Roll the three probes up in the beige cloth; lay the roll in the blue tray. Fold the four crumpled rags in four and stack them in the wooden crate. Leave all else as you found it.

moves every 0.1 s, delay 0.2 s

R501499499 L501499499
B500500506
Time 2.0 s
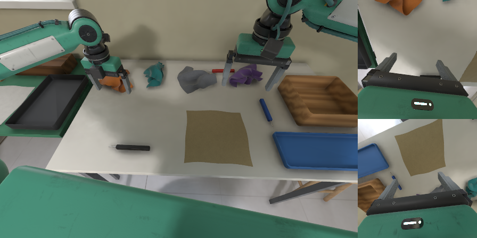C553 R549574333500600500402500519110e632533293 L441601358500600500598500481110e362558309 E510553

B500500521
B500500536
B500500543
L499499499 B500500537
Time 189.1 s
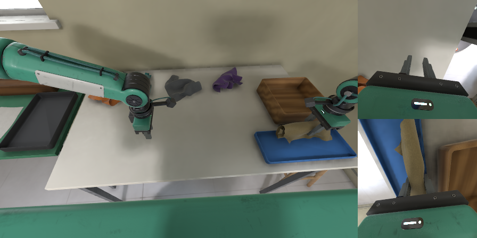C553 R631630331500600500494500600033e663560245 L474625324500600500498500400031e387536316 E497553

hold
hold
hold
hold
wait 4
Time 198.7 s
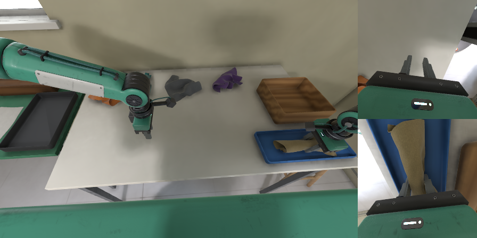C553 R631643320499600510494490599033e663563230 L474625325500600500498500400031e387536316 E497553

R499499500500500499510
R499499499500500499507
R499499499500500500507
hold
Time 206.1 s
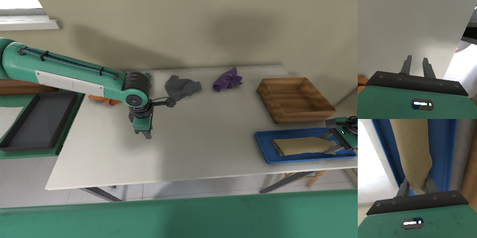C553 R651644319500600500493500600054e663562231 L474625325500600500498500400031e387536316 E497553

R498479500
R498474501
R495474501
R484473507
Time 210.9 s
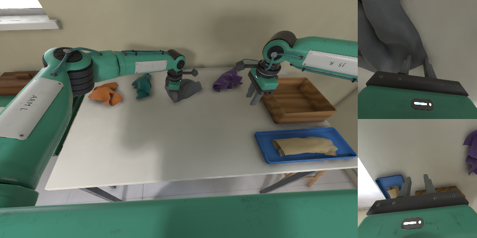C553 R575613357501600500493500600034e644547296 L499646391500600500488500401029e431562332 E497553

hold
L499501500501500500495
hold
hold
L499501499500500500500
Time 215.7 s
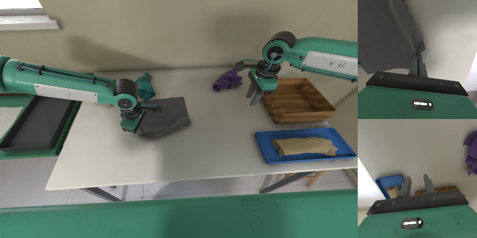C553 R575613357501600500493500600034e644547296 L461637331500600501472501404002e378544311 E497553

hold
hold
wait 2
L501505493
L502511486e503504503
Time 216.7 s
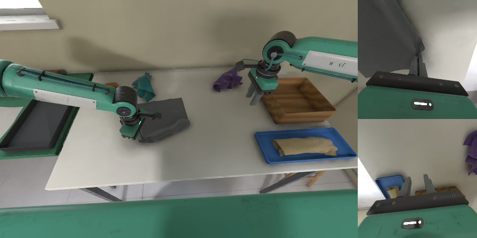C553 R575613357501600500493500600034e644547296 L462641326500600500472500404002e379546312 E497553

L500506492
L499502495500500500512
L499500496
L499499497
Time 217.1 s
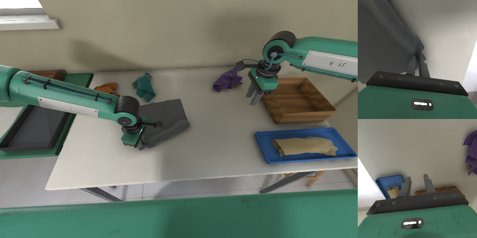C553 R575613357501600500493500600034e644547296 L463645322500600500472500404022e379549313 E497553

L499499498
hold
hold
R485502503501504500500 L499489501500500500513
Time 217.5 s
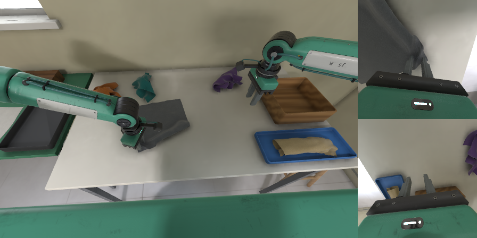C553 R575613357501600500493500600034e644547296 L462645321500600500472500404022e379549313 E497553

R471506507501508500500 L498479504500499500500
R464508509500510500500 L496478510500493500500
R465508509500511500500 L494484514500486500500e495490495
R465507509500511500500 L494488519500483500500e498493497
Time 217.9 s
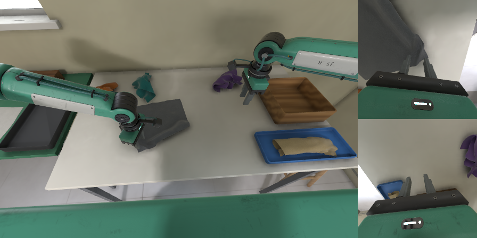C553 R566615360501600500502500600034e638547304 L462639324500600500476500403035e377545311 E497553

R466507508500511501500 L494490521500483500500e498496498
R466507509500511501500 L493492522500482500500e497498498
R466507509500511500500 L493493522500482500500e499498499
R465508509500511500500 L493492523500483500500
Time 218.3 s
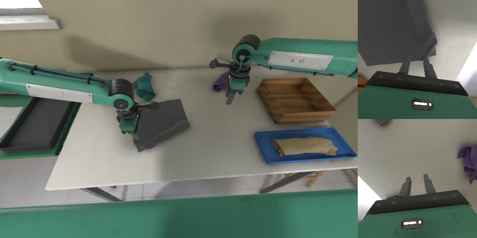C553 R551619364500600500519500598034e628547314 L459635332500600500501500400035e376543310 E497553

R465508509501511500500 L493492523500483500500
R466507508501510500500 L493493522501482500500
R466507508500510500500 L493495522501482500500
R467508508500511500500e468504518 L494498522500484500500
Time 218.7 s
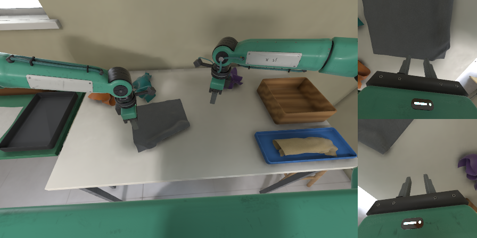C553 R535623368501600500536500593034e616549323 L456631344500600500530500405035e376542309 E497553

R469509509500511500500e469504516 L494501523500485500500
R471509509501509501500e471506514 L494503524500485500500
R473510508501506501500e473507512 L495504524501485500500
R476511508500505500500 L495505523501485500500
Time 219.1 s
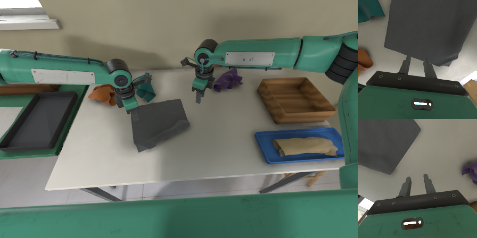C553 R522627373500600500549500587034e603551330 L454633354500600499551500414035e377543310 E497553

R477512508500505500500 L495505523500485500500
R477513508501506500500 L494505524500485500500e510504508
R477513508501506500500 L495505524501485500500
R478512508500506500500 L495504524501485500500
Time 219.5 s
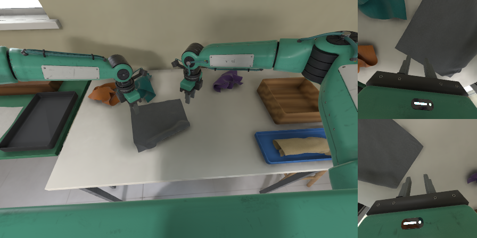C553 R512633377501600500556500583034e593554334 L451635364500600499569500428035e380545313 E497553

R479511507500505501500 L495504522500486500500
R487507504 L497502514500492500500
hold
hold
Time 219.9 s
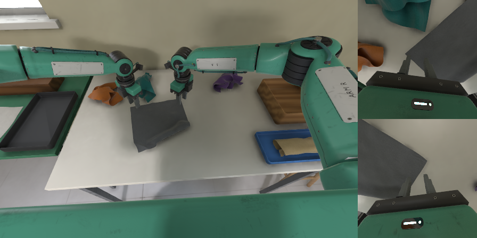C553 R505637379500600499560500580034e584557336 L450637372500600499579500439035e384547315 E497553

hold
hold
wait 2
R501499500 L502499499
hold
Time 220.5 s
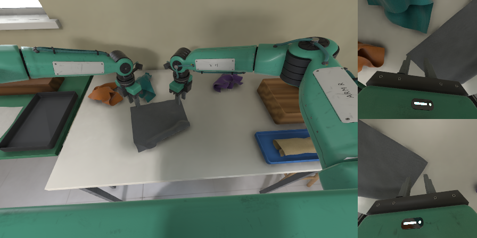C553 R505637379500600500560500580034e584557336 L450637372500600500579500439035e383547315 E497553

R501500499
hold
R501499499
R498502502 L499503498500498500500
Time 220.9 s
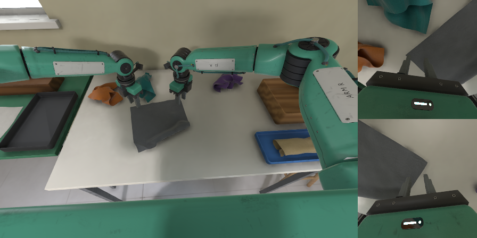C553 R505637379500600500560500580034e584558336 L450637372500600500579500439035e384547315 E497553

R494509506500498500500 L496510498500496500500
R490516509500496500500 L494515497500494500500
R489518511500495500500 L493517497500494500500e500508501
R492516508 L495516497500495500500e502506502
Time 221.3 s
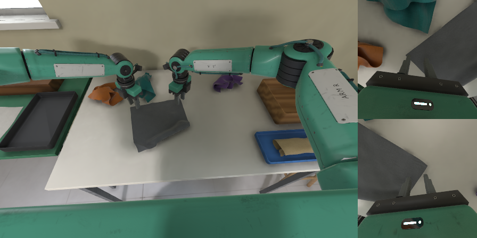C553 R503641382500600500558500581034e580560337 L449640372500600499582500443035e383549315 E497553

R496512503501498500500 L498513498
R500508500 L500507498
L501503499
R501506499499500500495 L500502500500500500494
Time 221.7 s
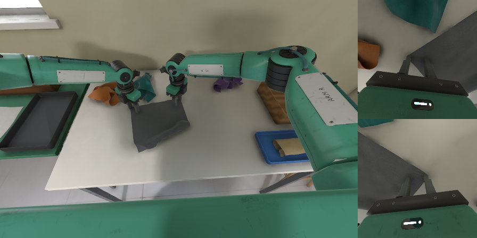C553 R500645385500600501555499583034e576564338 L447646371500600500585500447035e383551316 E497553

L501502500
R501506498
hold
R500506497499500500494 L501502499500500500494
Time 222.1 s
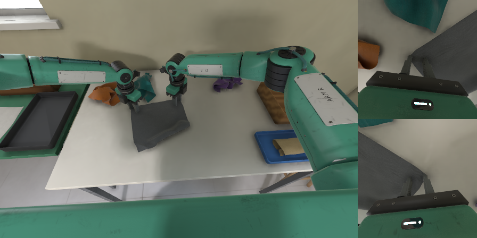C553 R501645386500600500555499583030e576564338 L447646372500600500585500447029e383551316 E497553

hold
hold
R500506497499500500494 L501502499500500500495
hold
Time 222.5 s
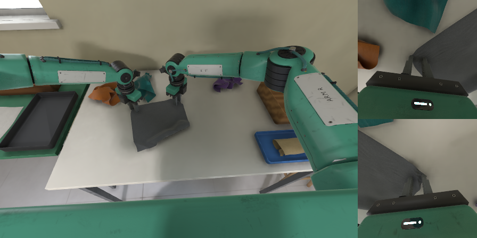C553 R500645385501600500555499583024e576564338 L448646372500600500585500447024e383551316 E497553

L501502498
R501506497499500501494 L501502498500500500494
R500506496
hold
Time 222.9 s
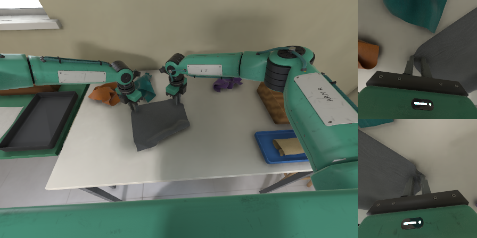C553 R500645385500600500556500583013e576564338 L448646371500600500585500447014e383551316 E497553

R501506496499500500496 L500502499500500500495
L501502499
R501506497500500500495 L501502498499501500495
R500506496
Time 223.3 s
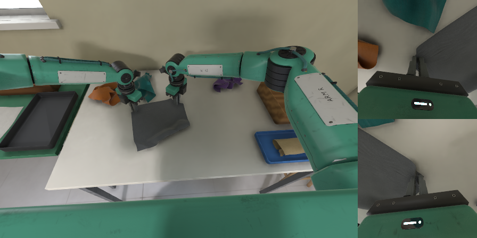C553 R500645385500600500556500583009e576564338 L448646371500600500585500448008e383551316 E497553

L501501498500500500500
R500505496
hold
R501505497499500500500
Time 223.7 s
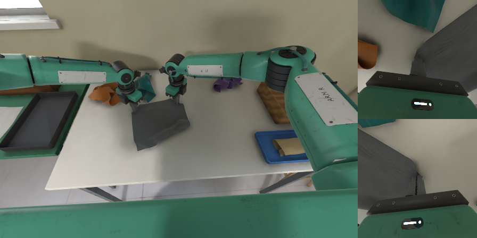C553 R500645384500600501556499583002e576563338 L448646371500600500585500447000e383551316 E497553

hold
hold
R501499497499495500500 L501494499500505500500
R501492498499491500500 L501488499500510500500
R501485499500490500500 L501483499500512500500
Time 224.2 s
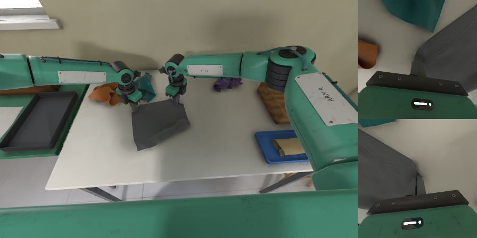C553 R500644384500600500552500586002e576563337 L449644370500600500582500443000e383551315 E497553

R501482498500491500500 L501482498500512500500
R500488498500494500500 L501488498
hold
hold
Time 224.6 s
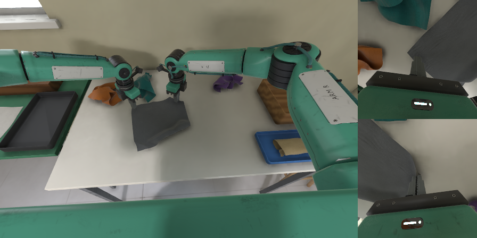C553 R500639384501600500543500590002e577560337 L449639370500600500574500433000e382548314 E497553

hold
hold
hold
R501499498
hold
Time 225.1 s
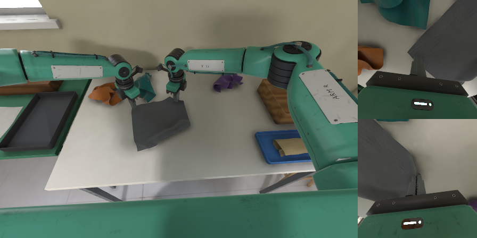C553 R500639384501600500542500591002e577560337 L449639370500600500575500433000e382548314 E497553

hold
R501499499
L501499499500501500500
hold
L501499499500499500520
L502499500500496500500
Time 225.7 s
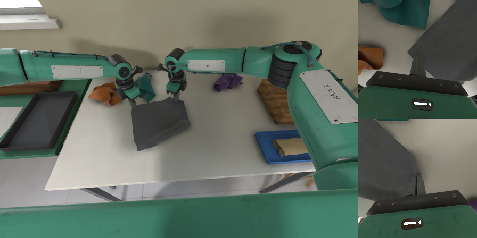C553 R500639383501600500542500591002e577560337 L449639370500600500574500433000e382548314 E497553

L503499501500494500536
L503499501500494500500
L502501500500495500480
L501506499
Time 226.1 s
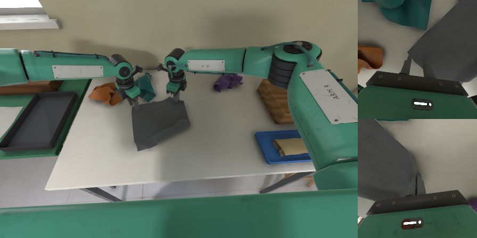C553 R500639383501600500542500591002e577560337 L449639371500600500578500437040e383548315 E497553

L502510500500497501508e507503505
L503511501500493501500
L504511501501492500500
L502512500500495500500
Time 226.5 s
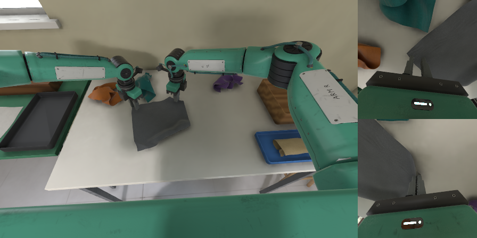C553 R500639383501600500542500591002e577560337 L450643371500600499583500444040e385550316 E497553

L501509500500498500500
L501504499
hold
L500504499500500500494
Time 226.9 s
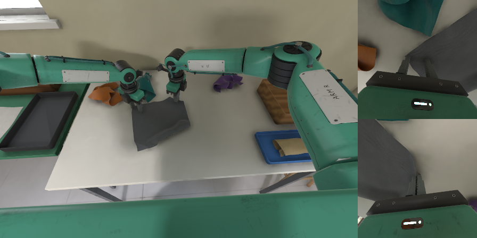C553 R500639383501600500542500591002e577560337 L451646372500600500585500448040e385551317 E497553

L501504498
L501504498
hold
R501499499 L501504498500501499495
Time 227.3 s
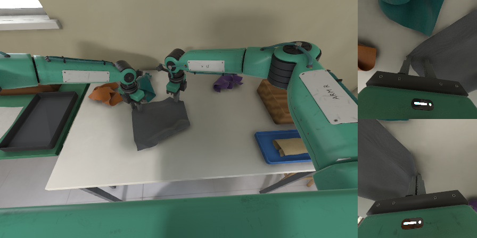C553 R500640384501600500542500591002e577561337 L451646372499600500585501448034e385551317 E497553

hold
L501504498
L501504498499500500500
L501504498499500500494
hold
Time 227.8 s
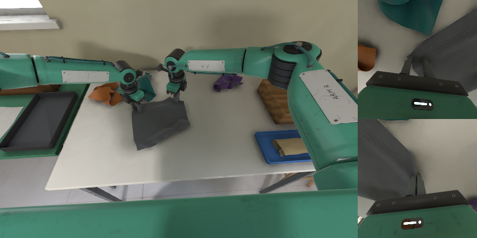C553 R500639383501600500542500591002e577561337 L451646372500600500585500448029e385552317 E497553

L501504497
hold
L501504497500500500495
hold
L501504497
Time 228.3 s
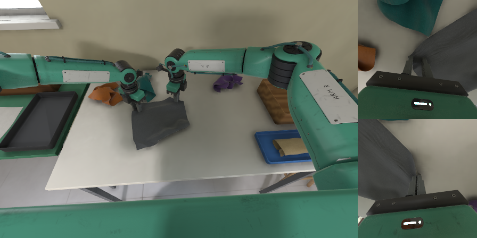C553 R500640383501600500542500591002e577561337 L451646372500600500585500448019e385551317 E497553

hold
L501504498499501500494
L501504498
L501504498
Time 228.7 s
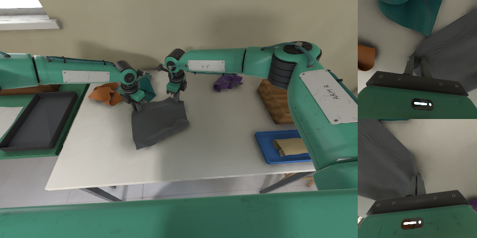C553 R500639383500600500542500591002e577561337 L451646372500600500585500448013e386552317 E497553

hold
L501504497500500500496
hold
hold
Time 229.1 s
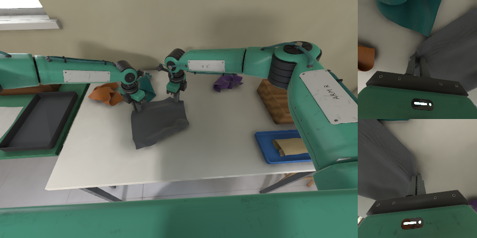C553 R500639383500600500542500591002e577561337 L452646372499600500585501447009e386552317 E497553

hold
L501504497499500499495
L501503497499500499495
L500503497500500500500
hold
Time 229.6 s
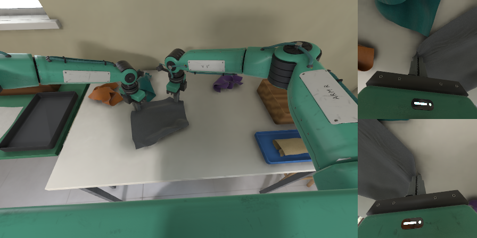C553 R500639383500600500542500591002e577561337 L452646371500600500585500448002e385552317 E497553

L500503498
L500503498
hold
hold
R504496498500497500500 L503496498500507500500
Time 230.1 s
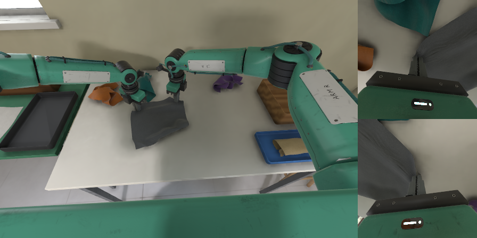C553 R500639383500600500542500591002e577561337 L452646371500600500585500448002e385552317 E497553

R507493497500494500500 L506488499500513500500
R509490497501493500500 L507482500500516500500
R510490497501493500500 L507480500500516501500e505490502
R509490496500493500500 L508481500500515500500e505490502
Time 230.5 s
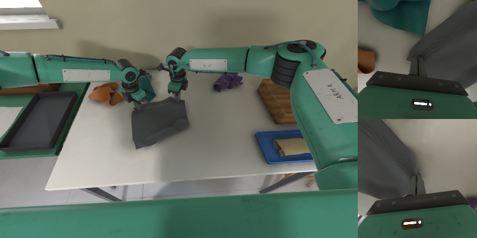C553 R503637382500600500535499594002e580559337 L454641371500600500574500433000e386550317 E497553

R506494497 L506488499500509500500
R502497499 L502495499
L500499499500501500500
hold
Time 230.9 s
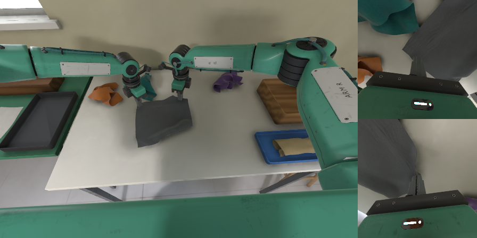C553 R504635382500600500531500595002e582558336 L456637371500600500567500425000e387547317 E497553

hold
hold
L501499500500498500515
L501500502500496500529
L501501503500495500500
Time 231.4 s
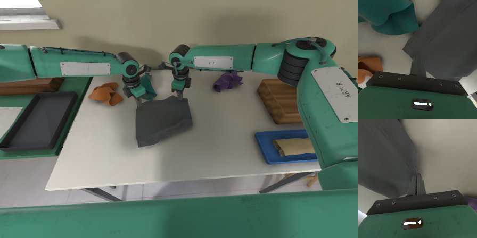C553 R504635382501600500531500595002e582558336 L456637371500600500567500426013e387547317 E497553

L501501503500494500515
L501501503500494500500
L501502503500494500500
L501512505500491500500
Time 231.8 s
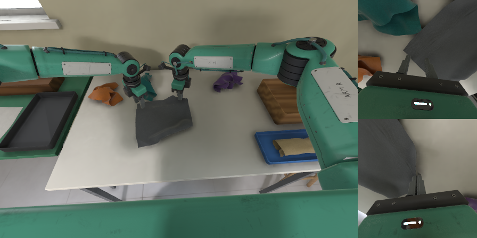C553 R504635382501600500531500595002e582558336 L456638373500600500572500431044e388548318 E497553

L501521508500487500500
L500522506500490500500
L500515502
L501507499
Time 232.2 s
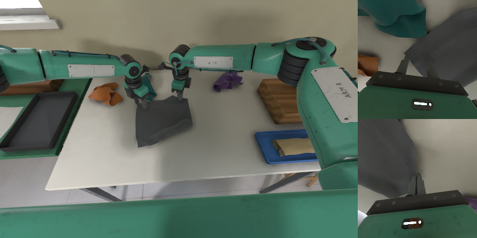C553 R504635382501600500531500595002e582558336 L456645376500600499582499443044e390553320 E497553

hold
hold
hold
hold
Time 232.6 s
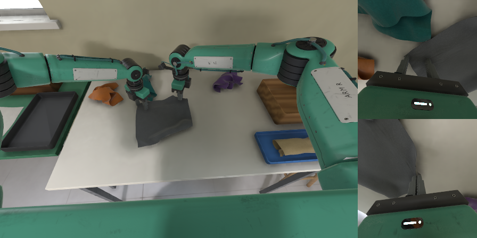C553 R504635382500600500531500595002e582558337 L456646376500600500582500443044e391553320 E497553

L500504498500501500493
hold
hold
hold
L500504498500500500496
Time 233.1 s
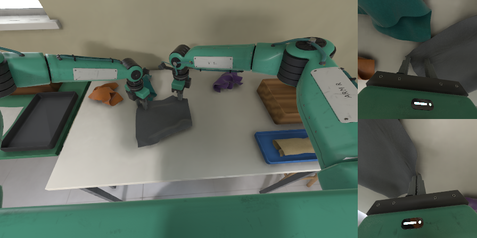C553 R504635382500600500531500595002e582558337 L456646376500600501582500443037e390553320 E497553

hold
L500504498499500500494
Le504500502
L500504498500500500495
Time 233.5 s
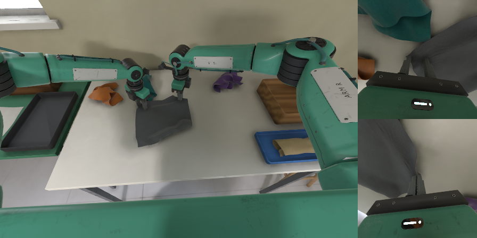C553 R504635382500600500531500595002e582558337 L456646376500600501582501443028e391553320 E497553

hold
hold
hold
hold
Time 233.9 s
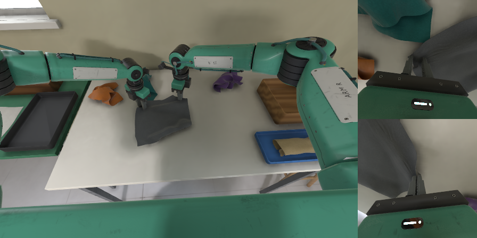C553 R504635382500600500531500595002e582558337 L456646376500600501582501443024e391552321 E497553

L500505498499500500494
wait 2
L499505498500501500500
L499504498500501500494
hold
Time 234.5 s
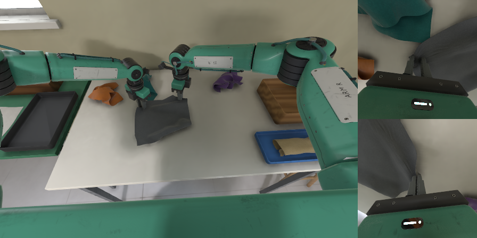C553 R504635382500600500531500595002e582558337 L456646376500600500582500443018e391552321 E497553

hold
hold
L500505498500500500496
hold
hold
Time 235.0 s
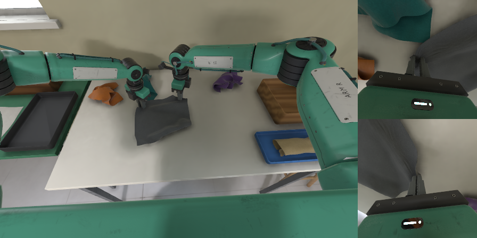C553 R504635382500600500531500595002e582558337 L456646376500600501582500443009e391552320 E497553

hold
hold
hold
L499504498499500500495
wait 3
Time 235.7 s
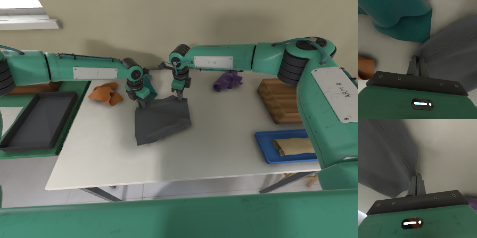C553 R504635382500600500531500595002e582558337 L457646376500600500582500443002e391552321 E497553

L499504498
hold
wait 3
R502498498500499500500 L502497498500504500500
R503497497500498500500 L505490497500508500500
